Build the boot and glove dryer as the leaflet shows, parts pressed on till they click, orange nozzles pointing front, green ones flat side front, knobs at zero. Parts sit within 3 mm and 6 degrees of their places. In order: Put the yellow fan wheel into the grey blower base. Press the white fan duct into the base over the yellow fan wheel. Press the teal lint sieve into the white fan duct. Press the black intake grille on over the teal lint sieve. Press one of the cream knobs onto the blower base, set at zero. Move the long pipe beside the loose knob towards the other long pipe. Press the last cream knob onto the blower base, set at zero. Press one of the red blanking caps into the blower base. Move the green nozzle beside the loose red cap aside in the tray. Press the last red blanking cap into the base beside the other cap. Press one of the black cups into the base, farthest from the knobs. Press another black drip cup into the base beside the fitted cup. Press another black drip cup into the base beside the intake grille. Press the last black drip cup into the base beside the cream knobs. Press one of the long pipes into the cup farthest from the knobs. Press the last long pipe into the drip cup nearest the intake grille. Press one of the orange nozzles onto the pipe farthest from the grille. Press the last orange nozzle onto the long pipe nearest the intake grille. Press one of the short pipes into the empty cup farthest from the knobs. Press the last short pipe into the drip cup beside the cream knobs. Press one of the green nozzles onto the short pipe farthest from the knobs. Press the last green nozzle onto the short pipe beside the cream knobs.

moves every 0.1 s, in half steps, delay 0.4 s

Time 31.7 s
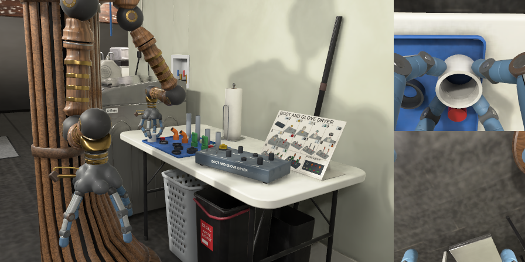C512 R437619475500600500557500582195t500390679i609500679m500609679r391500679e393572566 L428630813500600500402500518050t500535678i536500678m500465678r466500678e472554719

hold
hold
L498498498
L498498496
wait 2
L498498500
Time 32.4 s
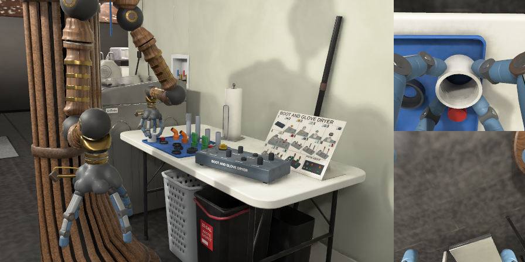C512 R437619475500600500557500582195t500390679i609500679m500609679r391500679e393572566 L428630813500600500402500518050t500535678i536500678m500465678r466500678e472554719

L498496500
L500486498
L507472493
L520458478
L537452461e533490461
L557460442e543486441
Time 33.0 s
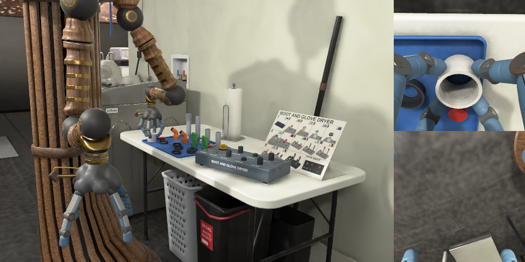C512 R437619475500600500557500582195t500390679i609500679m500609679r391500679e393572566 L428630813500600500402500518050t500535678i536500678m500465678r466500678e472554719

L570474429e546486423
L576480424e545482415
L579482422e545476413
L579482422e543470413
